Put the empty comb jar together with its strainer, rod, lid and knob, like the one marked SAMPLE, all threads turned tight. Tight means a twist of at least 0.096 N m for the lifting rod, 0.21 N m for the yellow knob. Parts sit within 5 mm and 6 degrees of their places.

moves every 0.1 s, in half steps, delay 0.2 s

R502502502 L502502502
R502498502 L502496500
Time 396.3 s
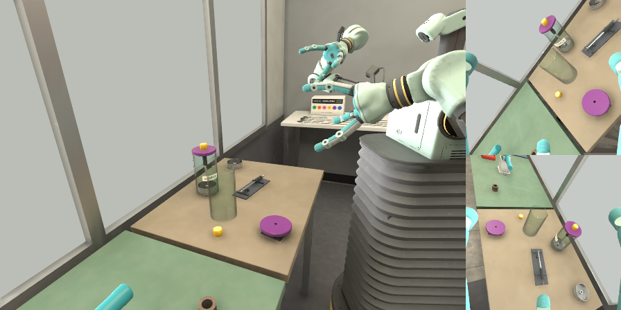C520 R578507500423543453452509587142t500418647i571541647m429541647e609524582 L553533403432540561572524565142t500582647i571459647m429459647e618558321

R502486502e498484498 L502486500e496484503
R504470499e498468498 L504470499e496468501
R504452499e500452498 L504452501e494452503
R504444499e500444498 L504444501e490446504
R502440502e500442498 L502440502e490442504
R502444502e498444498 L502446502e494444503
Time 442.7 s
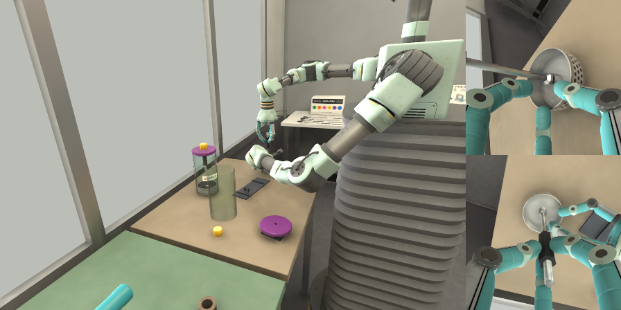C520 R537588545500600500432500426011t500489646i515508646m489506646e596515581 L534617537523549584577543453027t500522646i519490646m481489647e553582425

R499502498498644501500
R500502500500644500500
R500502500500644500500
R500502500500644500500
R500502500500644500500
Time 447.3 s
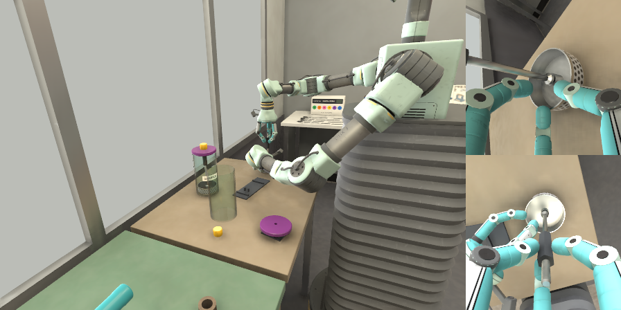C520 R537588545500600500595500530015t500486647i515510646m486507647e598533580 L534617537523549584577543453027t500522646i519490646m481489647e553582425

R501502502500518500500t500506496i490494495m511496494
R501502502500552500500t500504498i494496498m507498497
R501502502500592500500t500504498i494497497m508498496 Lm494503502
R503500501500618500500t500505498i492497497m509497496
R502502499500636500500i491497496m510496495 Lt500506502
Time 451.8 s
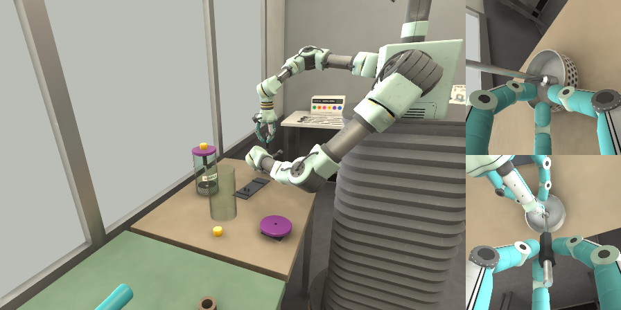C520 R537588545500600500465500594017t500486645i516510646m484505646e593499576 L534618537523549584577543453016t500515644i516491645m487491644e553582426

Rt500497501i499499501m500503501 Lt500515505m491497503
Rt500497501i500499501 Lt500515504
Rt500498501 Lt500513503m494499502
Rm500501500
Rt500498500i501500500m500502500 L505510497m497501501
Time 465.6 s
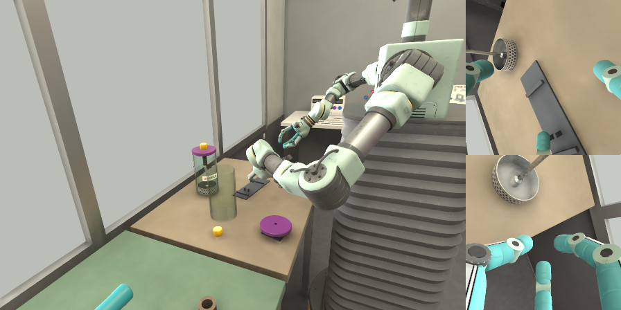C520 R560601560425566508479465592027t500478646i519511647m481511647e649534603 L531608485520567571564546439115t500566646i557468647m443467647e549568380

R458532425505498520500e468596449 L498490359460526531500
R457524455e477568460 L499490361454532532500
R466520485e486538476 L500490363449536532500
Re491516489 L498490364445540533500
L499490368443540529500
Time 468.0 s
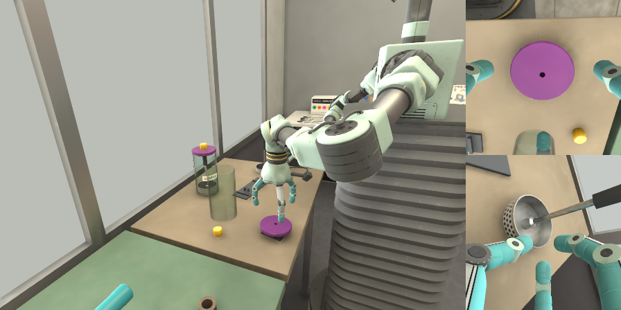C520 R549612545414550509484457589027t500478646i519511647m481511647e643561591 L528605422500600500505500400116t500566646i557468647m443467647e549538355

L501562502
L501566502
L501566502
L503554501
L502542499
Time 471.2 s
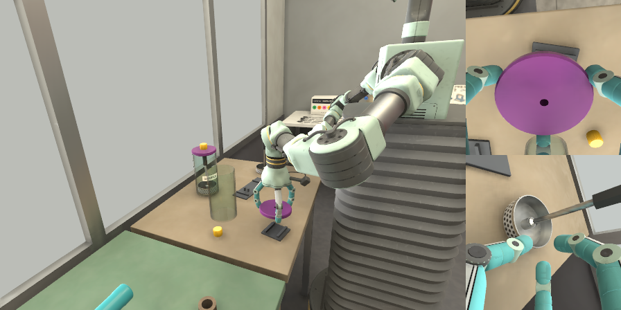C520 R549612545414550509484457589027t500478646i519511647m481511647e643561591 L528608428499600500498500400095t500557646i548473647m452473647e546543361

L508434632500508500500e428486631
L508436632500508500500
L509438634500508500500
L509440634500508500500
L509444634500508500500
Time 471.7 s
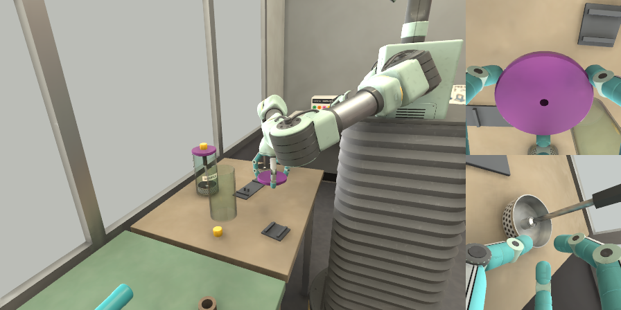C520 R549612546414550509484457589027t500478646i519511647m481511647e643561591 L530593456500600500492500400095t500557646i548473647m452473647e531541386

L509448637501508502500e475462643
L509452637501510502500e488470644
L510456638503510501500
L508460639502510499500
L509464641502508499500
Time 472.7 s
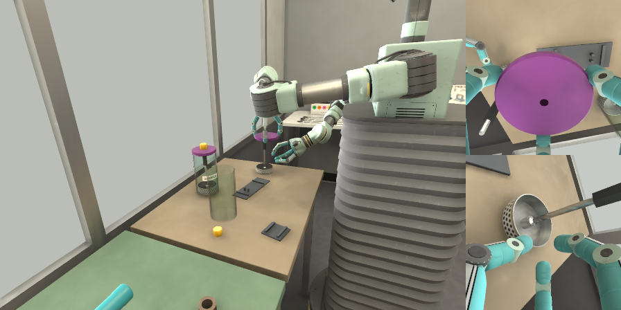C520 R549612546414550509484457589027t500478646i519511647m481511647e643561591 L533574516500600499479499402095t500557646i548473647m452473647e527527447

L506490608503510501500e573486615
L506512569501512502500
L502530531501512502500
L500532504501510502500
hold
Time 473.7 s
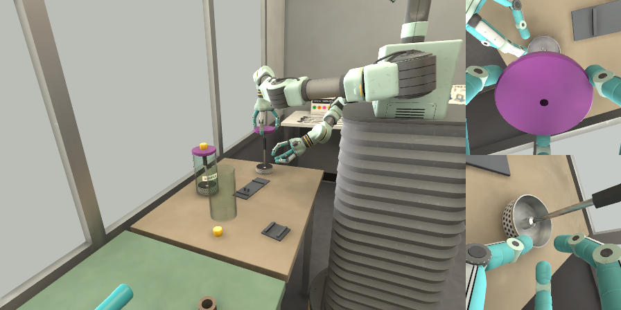C520 R549612546414550509484457589027t500478646i519511647m481511647e643561591 L534574543500600500468500405095t500557646i548473647m452473647e543526474

L500500493
L499500491
hold
hold
hold
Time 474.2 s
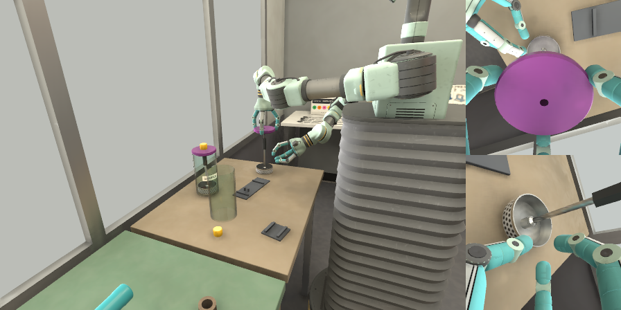C520 R549612546414550509484457589027t500478646i519511647m481511647e643561591 L534574543500600500468500405095t500557646i548473647m452473647e542526474

L502500496
L502502496
L502506496
L501510497
L501512497m517511498
L501514497
L502514496
L501514495
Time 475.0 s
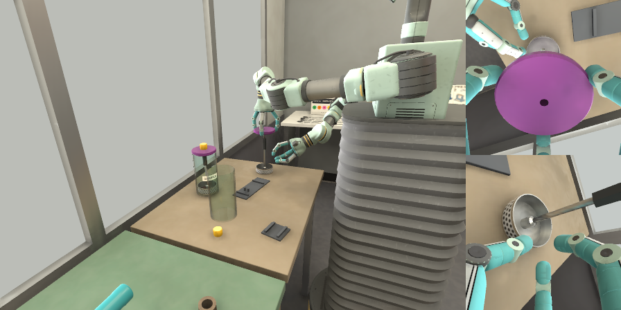C520 R549612546414550509484457589027t500478646i519511647m481511647e643561591 L534575543500600500468499405095t500557646i548473647m452473647e542527474

L501512495
L501512495
L502514496
L502514496
L501514497
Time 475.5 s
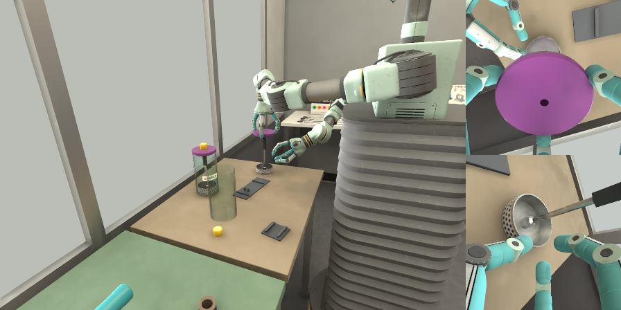C520 R549612546414550509484457589027t500478646i519511647m481511647e643561591 L534578543500600500468500405095t500557646i548473647m452473647e542529473

L501514497
L502514496
L502512496
L502512496
hold
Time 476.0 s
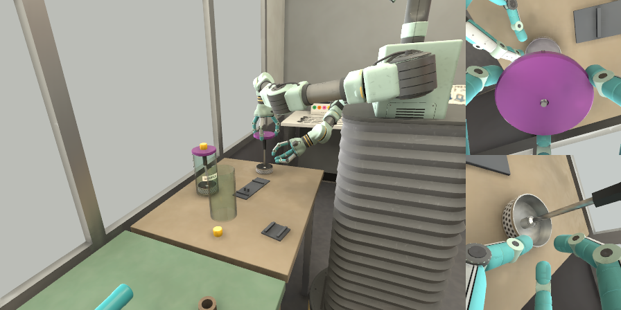C520 R549612546414550509484457589027t500478646i519511647m481511647e643561591 L534581543500600500468500405095t500557646i548473647m452473647e543531473

L502506496
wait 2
Lt500493500i491506500m510505500
Lt500499500i499501500m501500500
Lt500501500i501499500m499499500
Lt500502500i502499500m498499500
Lt500503500i503498500m497499500
Lt500507500i506496500m494497500
Li506496500m494496500
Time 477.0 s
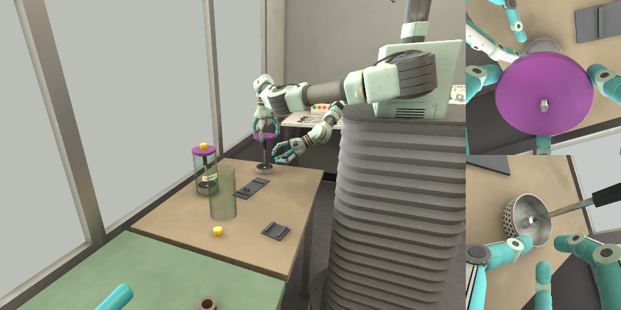C520 R549612546414550509484457589027t500478646i519511647m481511647e643561591 L534583543500600500468500405099t500559646i549472647m450472647e543532473

Lt500504500
Lt500501500
hold
Li501500500
hold
L501490497500498500500
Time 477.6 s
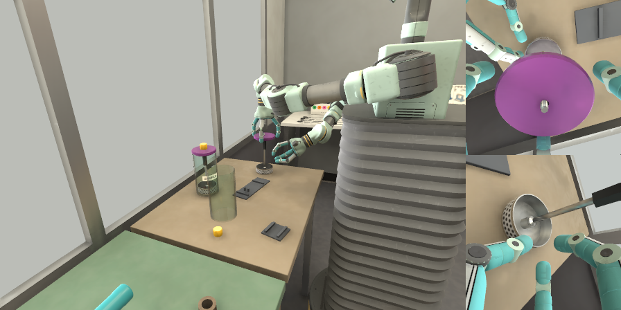C520 R549612546414550509484457589027t500478646i519511647m481511647e643561591 L534583543500600500468500405114t500565646i556467647m444468647e543532473

L501466497500494500500
L501444486500488500500t500492500i494504500m506503500
L497430464501482502500t500487500i490506500m510505500
L494446434501478502500i490506500m510506500
L489482399500480500500t500493500i490506500m510506500
L487522375500482500500i490506500m510506500e438522388
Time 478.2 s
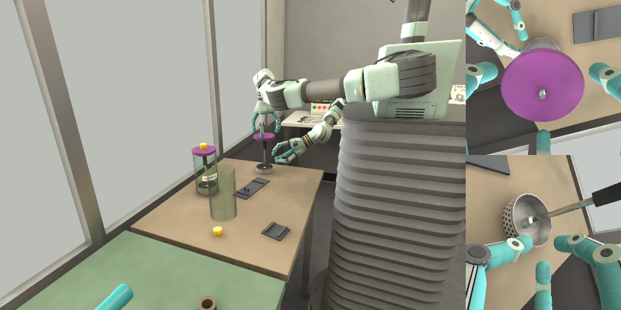C520 R549612546414550509484457589027t500478646i519511647m481511647e643561591 L534575542500600500474499404102t500558647i551471647m448470647e541527472

L486546362500484500500t500497500i490506500m510506500e444538373
L487552359500486500500t500494500i490506500m510506500e455546369
L487552359498486501500t500491500i489506500m511506500
L488552361497486499500t500488500i489506500m511506500
L486554362498486501500t500488500i495503500m505503500
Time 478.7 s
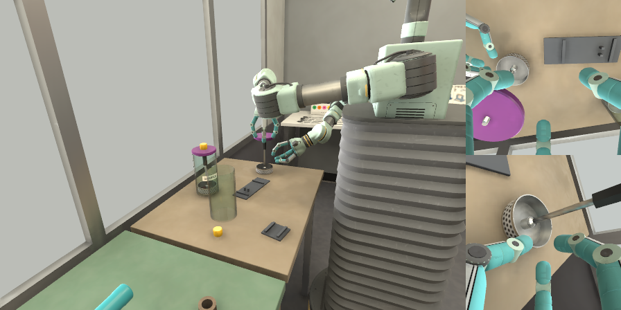C520 R549612546414550509484457589027t500478646i519511647m481511647e643561591 L530578517498600500487500401073t500549647i537479647m463479647e528530447

L485554360500486500500t500488500i495503500m505503500e493538367
L485554360500486500500t500499500i497502499m503502499e504542365
L485552360498486501500t500496498i490506497m510506497
L485552360498486501500t500498500i499500500m501500500
L483552361498486501500t500493499i495503499m505503499
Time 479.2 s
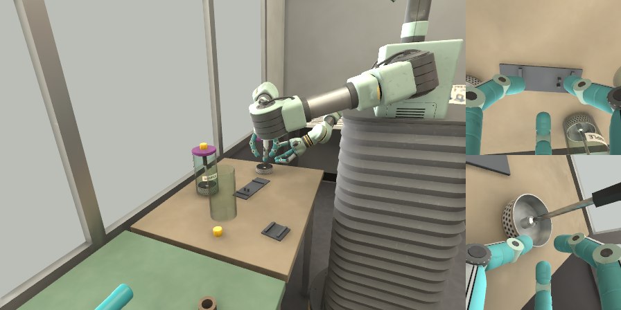C520 R549612546414550509484457589027t500478646i519511647m481511647e643561591 L527589488498600500497500400047t500533647i526485647m474485647e525539418

L481552362500486500500t500500501i503498501m497498501e539528370
L478552364500486500500t500499500i499500500m501500500
L475552364500486500500t500499501i503498501m497498501
L469552365498484501500
L463550366499484503500
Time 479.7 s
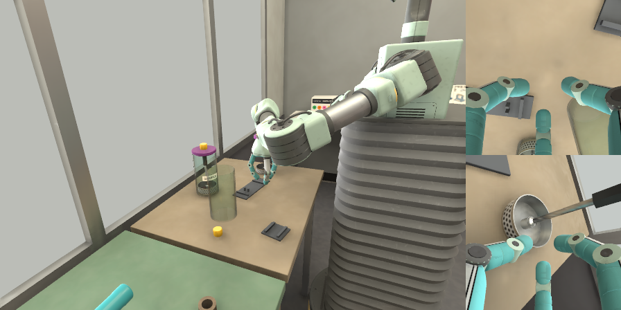C520 R549612546414550509484457589027t500478646i519511647m481511647e643561591 L523600458498600499508500400039t500531646i523487646m477487646e531545389

L453548370501484502500
L442544374501482502500
L423538392500482500500
L399524423501484497500i501500500
L379510460501486497500
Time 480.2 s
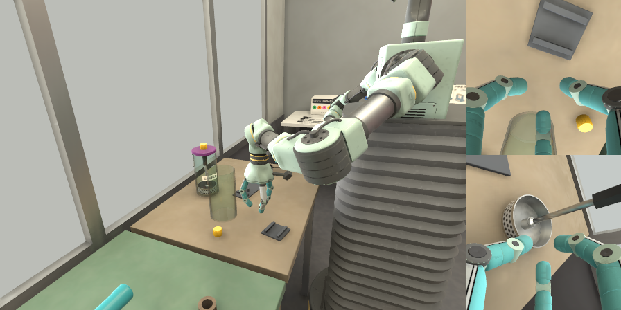C520 R549612546414550509484457589027t500478646i519511647m481511647e643561591 L514610430497600499520500402041t500529647i524486647m476486647e543545366

L371496490502488496500
L384492508501490497500
L410490513502492499500
L442492511
L473494505
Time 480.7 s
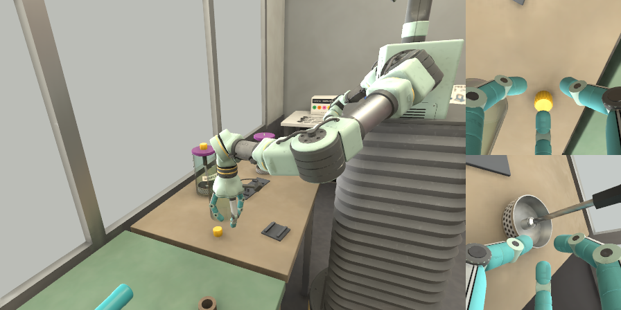C520 R549612546414550509484457589027t500478646i519511647m481511647e643561591 L490612420500600500530500405041t500529647i525486647m475486647e540545371

L491498501
hold
hold
hold
hold
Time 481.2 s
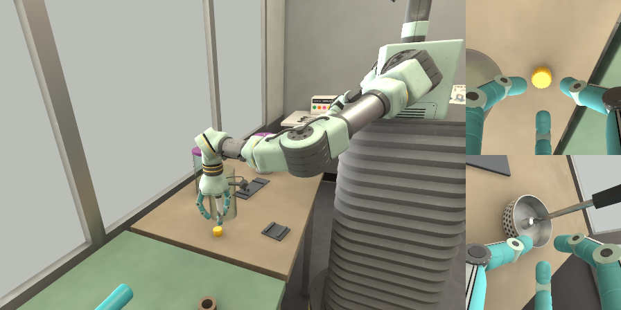C520 R549612545414550509484457589027t500478646i519511647m481511647e643561591 L482611421500600501532501405041t500529647i525486647m475486647e536545377

hold
L502500503
L502500503
hold
hold
L503518501
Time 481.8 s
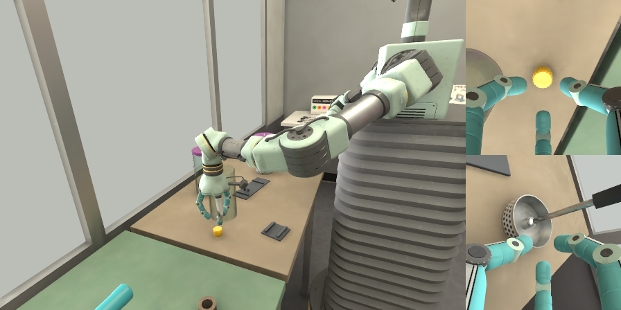C520 R549612546414550509484457589027t500478646i519511647m481511647e643561591 L482611422500600500532500405041t500529647i525486647m475486647e536545377

L501536502
L502556503
L500562504
L501558502
L503546501
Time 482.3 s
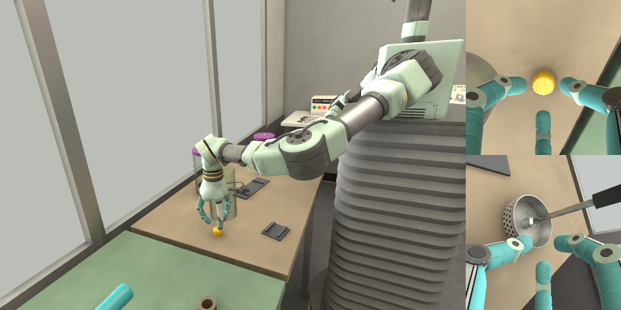C520 R549612546414550509484457589027t500478646i519511647m481511647e643561591 L481617422500600500532500405041t500529647i525486647m475486647e537548379

L503526501498500501500
hold
hold
Lt500495500i496502500m503502500
Lt500494500m504503500
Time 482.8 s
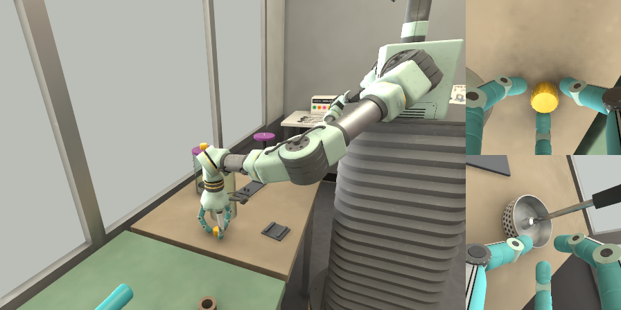C520 R549612546414550509484457589027t500478646i519511647m481511647e643561591 L481625423500600500532500405041t500529647i525486647m475486647e537552382

Lt500494500i496502500
Lt500494500i496502500m504503500
Lt500494500i496502500m504502500
Lt500494500i496502500m504502500
Lt500500499i496503500m500500499
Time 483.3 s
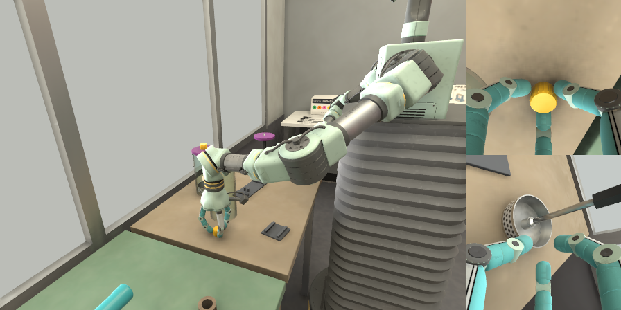C520 R549612546414550509484457589027t500478646i519511647m481511647e643561591 L481625423500600500532500405029t500521647i520488647m480489647e537552382

L502502499t500496498i496503498m505503498
Lt500491496i490506495m511507495
Lt500489495i489506494m513508494
Lt500490496
L503500501
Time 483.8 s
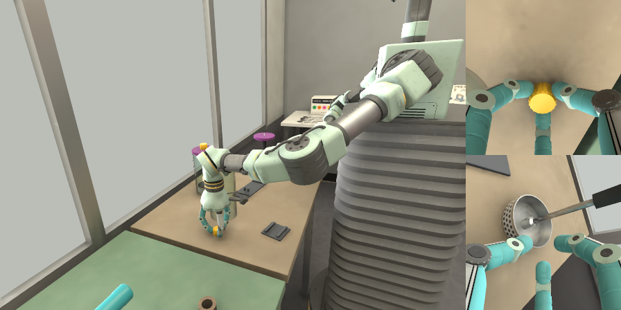C520 R549612546414550509484457589027t500478646i519511647m481511647e643561591 L481625423500600500532500405024t500519647i518490646m481489646e537552382

hold
hold
R520498498e517504501 L503476501500486500500
R535492496e535510500 L504452500500472500500
R537488488e536516497 L521424492503458501500
R521486481e518518492 L546416484503452501500
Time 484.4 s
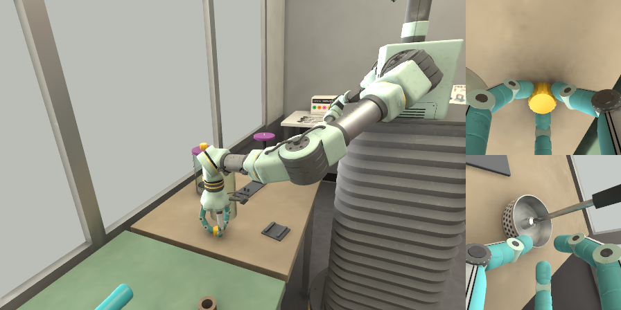C520 R549612545414550509484457589027t500478646i519511647m481511647e644561591 L481624423500600500533500406024t500518647i518490646m482489646e537552382

R490494478e494524482 L580422471505454501500
R465502481e481528476 L607436469505456501500t500489496i487507494m513509494
R457512490e479530473 L616446492506442499500t500488495i486507493m514510493
R461516497e486528476 L607448532506422494500t500487494i484508492m516511492
R478514502e494520485 L577454583504404491500m516511491
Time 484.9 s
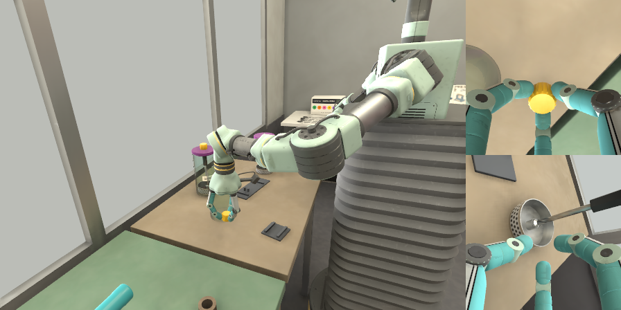C520 R551610542414550509484457589027t500478646i519511647m481511647e647566588 L492608419498600502561503421024t500518647i518490646m482489646e541542367

L546458617503400489500i485509492
L526464638498412489500
L521464641498430492500
L525464641497448495500
L530462638498460497500e446490618
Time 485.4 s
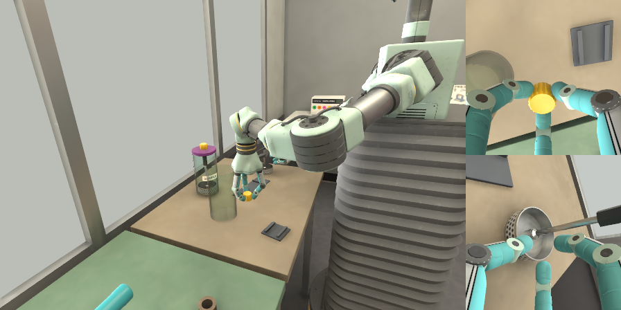C520 R546612542414550509484457589027t500478646i519511647m481511647e646570585 L507598435501600504596500472023t500518647i517490646m482489646e538538369

L534462636499470498500e452488624
L534462636499476498500
L535464637498482501500
L535462637498486501500
L536462636498490501500
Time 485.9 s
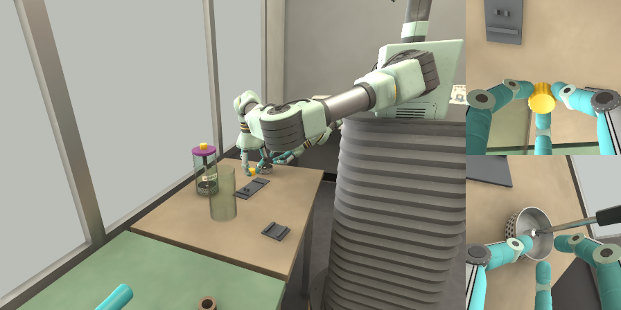C520 R546612542414550509484457589027t500478646i519511647m481511647e646570585 L513590465503600503600497502023t500518647i517490646m482489646e527536394

L537462634e490468636
L540462634499496503500e500468637
L540462634499496503500e510470643
L540460634499496503500e519464642
L539462633499496503500e529462639
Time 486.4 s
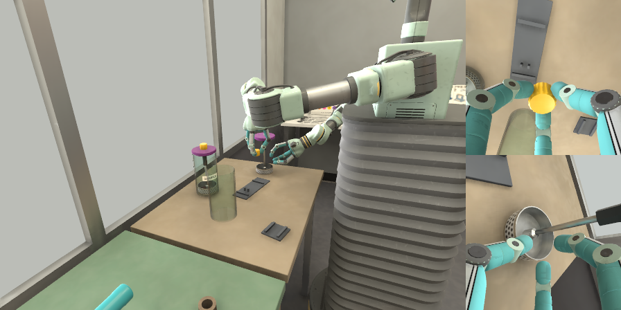C520 R546612542414550509484457589027t500478646i519511647m481511647e646570585 L520582494503600501600497510023t500518647i517490646m482489646e522529423

L539460633499496503500e540466639
L538462631499494503500
L536468620501490502500
L531476603501482502500
L522494564501466502500
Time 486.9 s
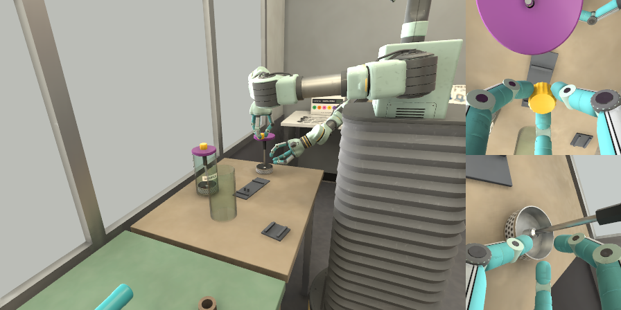C520 R546612542414550509484457589027t500478646i519511647m481511647e646570585 L528574523501600500599499513023t500518647i517490646m482489646e529521453

L510508529501454502500
L502514503501462502500
hold
hold
hold
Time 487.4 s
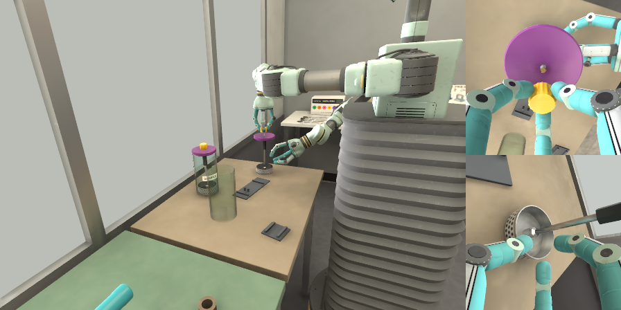C520 R546612542414550509484457589027t500478646i519511647m481511647e646570585 L532572538500600500593500536023t500518647i517490646m482489646e536517467

hold
hold
hold
R500502496 L501502495
L502500492
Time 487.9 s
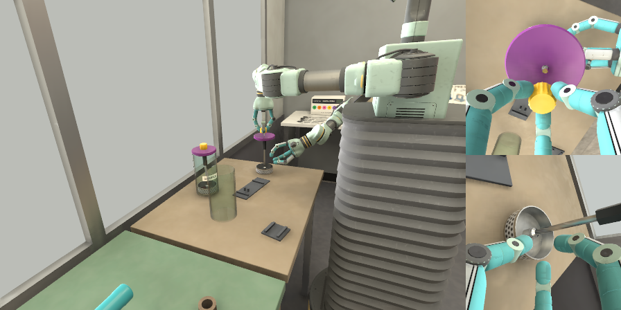C520 R546612542414550509484457589027t500478646i519511647m481511647e646570585 L532572538500600500593500538023t500518647i517490646m482489646e536517467

hold
R501500497 L501500495
L500500496500498500500
L501502497
hold
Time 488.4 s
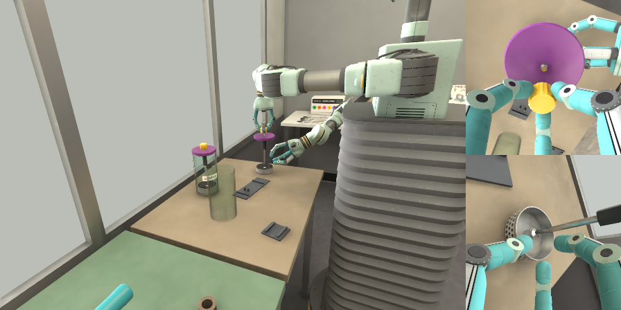C520 R546612542414550509484457589027t500478646i519511647m481511647e646570585 L532572537500600500593500538023t500518647i517490646m482489646e536517466

R501500497502498499500 L504502502
R499500498e500502500 L506500515
Re502502499 L509502527
L509502532
L508508525
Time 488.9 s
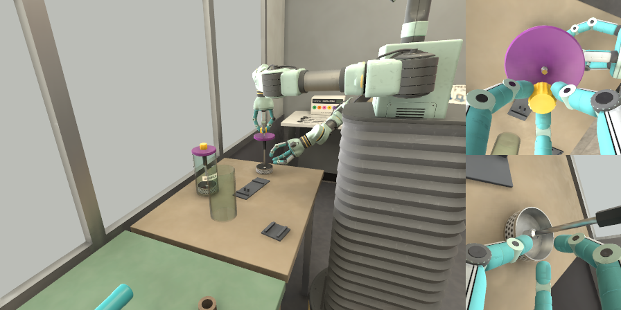C520 R546612542414550508483457589027t500478646i519511647m481511647e646570585 L533573539500600500592500539023t500518647i517490646m482489646e536517467

L505512513
R494508497 L504516502
R483518499e491512489 L501516497
R476526498e490518483 L501516497
R480532498e494520482 L501514497
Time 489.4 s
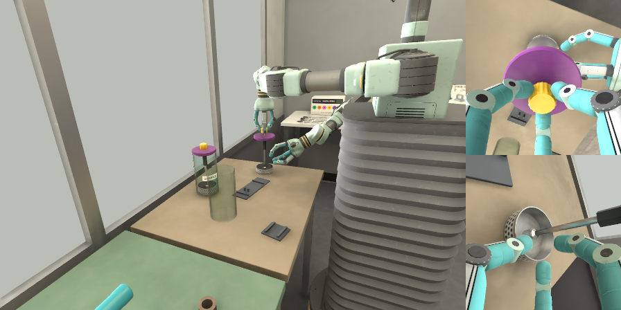C520 R545613542414550508483457589027t500478646i519511647m481511647e646571584 L534574543500600500592500538023t500518647i517490646m482489646e540518473

R490532499e500518484 L501510497500514500500
R497532499e504518484 L502506496500538500500
R501528497e506516487 L502506496500572500500
Re504510491 L501506497500606500500
Rt500495502m497498500 L499506498500628500500
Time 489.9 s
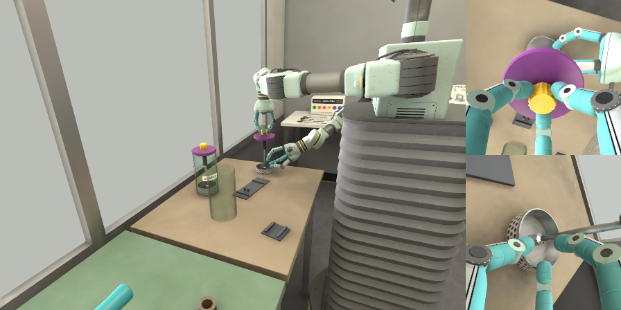C520 R542617542413549508483457589025t500481645i519511647m483512646e646575581 L534576543500600500596500527023t500518647i517490646m481490646e541520473

Rt500493503 L499506498500640500500
R502520503502500496500t500492504m496497501 L499506498500642500500
Rt500491504m495497501 L501506497500644500500e510532506
Rt500490504m495496501 L501506497500644500500
Rt500489504m494496501 L501506497500644500500
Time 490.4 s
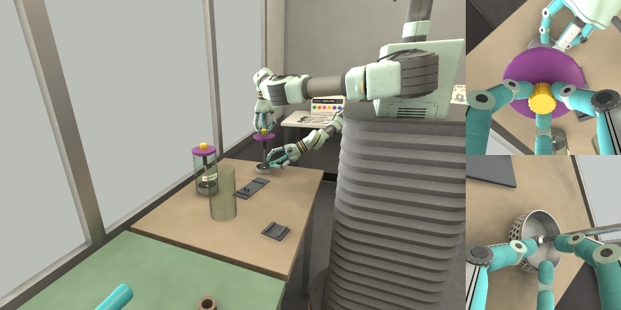C520 R542618541413549507483457589023t500483644i519511647m484513646e647576580 L534576543500600500579500439023t500518647i517490646m481490646e542525474

Rt500488505 L500506500500642500500
Rt500487505m493496501 L500506500500642500500
Rt500486505 L502506499500642500500
Rt500486505m493496502 L502506499500644500500
Rt500485505m492497502 L502506499500644500500e516524511
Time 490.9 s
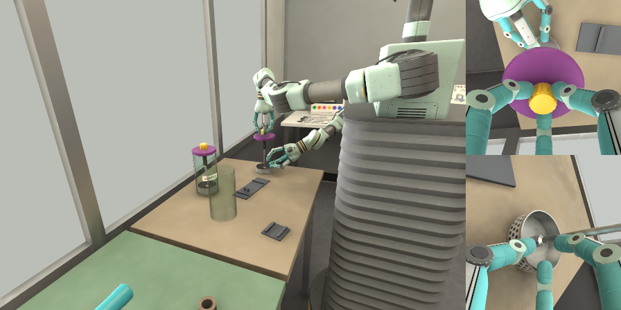C520 R542618542413549507483457588024t500482645i519511647m483511646e646576580 L534576543500600500487500401023t500518647i517490646m481490646e544530475

Rt500484505m492497502 L502506499499644498500
L502506499499644498500t499486494i486510492m517509492e510508508
Rt500484505m491498502 L502506499500642500500
Rt500484504 L503506498500642500500e502502499
Rt500483504m491499502 L503506498502642499500
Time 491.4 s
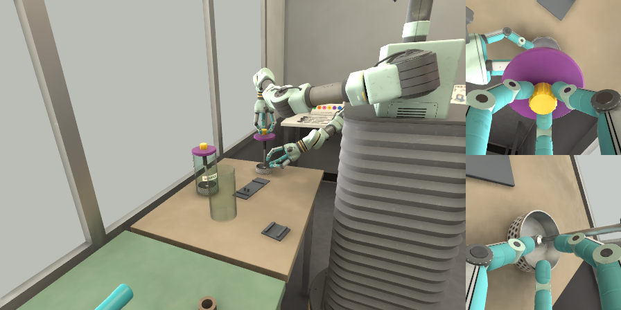C520 R542617542413549508483456588024t500481646i519511647m483510646e646576580 L534576543500600500408500462023t500518647i517490646m481490646e546534476

L503506498499644498500e503498501
Rt500483504m490500502 L501506497499644498500
Rt500482505 L501506497500644500500e502500503
Rm489501503 L501506497502644499500e498498501
Rt500482505m489502503 L502506496502644499500
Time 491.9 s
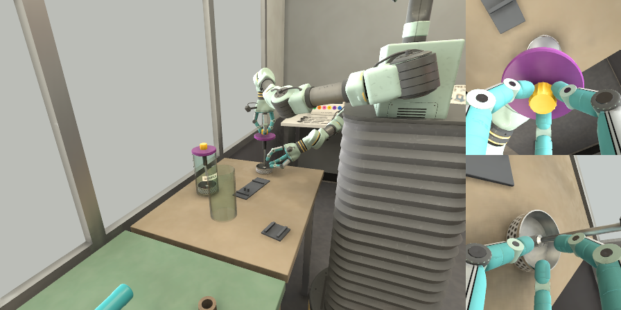C520 R542617542413549508483456588025t500480646i519511647m483509646e646576580 L534576543500600500420500560023t500518647i517490646m482490646e546535476

L501506497500642500500e498494501
Rt500481505m488502503 L501508497500632500500
Rm488503503 L501506497500612500500
L500506496499580498500
Rm488503504 L500506496499544498500
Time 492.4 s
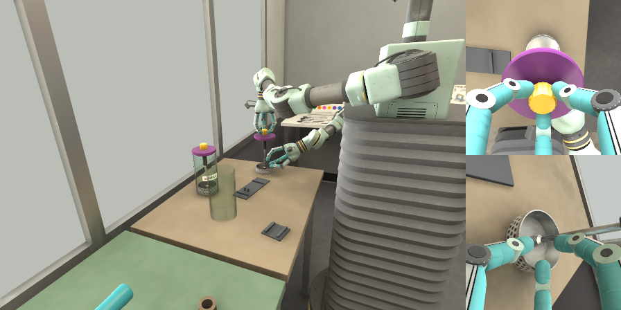C520 R542617542413549508483456588025t500479646i519511647m482509646e646576580 L534576544500600500509500600023t500518647i517490646m482490646e546535476

Rm488503504
hold
Rm488502503 L501506497500502500500
Rm488502503
hold
hold
